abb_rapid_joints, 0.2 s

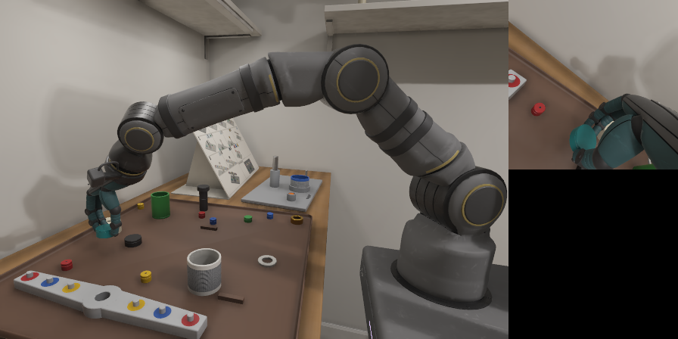R joints -22 41 -9 70 -21 39 46, 646 124 54, 0 0 -100, 96 -27 0, 28, tips 13 17 104, 21 59 105, 6 57 105. Torso joints 475. Base. Camera 260 514 283, 26 -94 -23, -96 -27 3
MoveAbsJ [-21.6,41.5,-8.5,69.6,-21.3,39.2,45.5], vmax, fine, tool0;
g_MoveTo 27.7;
Set_thumb [12.9,17.3,104.4];
Set_index [20.6,58.5,105.2];
Set_middle [5.6,56.6,105.2];
Set_torso [474.9];
Set_base [0.0,0.0,0.0];

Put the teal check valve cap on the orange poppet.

MoveAbsJ [-17.2,29.9,-7.8,85.7,-20.9,32.3,39.6], vmax, fine, tool0;
g_MoveTo 12.7;
Set_thumb [13.4,23.4,103.6];
Set_index [20.2,56.2,104.6];
Set_middle [5.4,53.5,104.3];
Set_base [-0.1,0.1,0.0];
